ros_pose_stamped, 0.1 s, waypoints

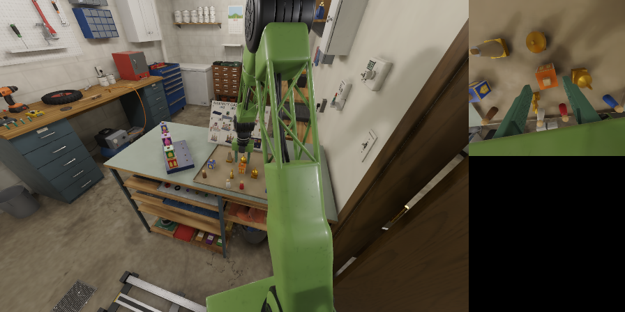R 723 -52 81, 0 0 -100, -42 -91 0, 56. Base. Head -14 38. Camera 24 173 691, 76 -20 -61, -25 -97 0
pose: {position: {x: 0.7227, y: -0.0517, z: 0.0807}, orientation: {x: -0.976, y: 0.218, z: 0.001, w: 0.001}}
gripper: {position: 0.0560}
base: {forward: 0.0000, left: 0.0000, turn_left: 0.000}
head: {pan: -0.250, tilt: 0.661}

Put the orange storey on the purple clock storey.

pose: {position: {x: 0.7224, y: -0.0517, z: 0.0582}, orientation: {x: -0.976, y: 0.216, z: -0.001, w: 0.000}}
base: {forward: 0.0000, left: 0.0001, turn_left: 0.000}
head: {pan: -0.252, tilt: 0.660}
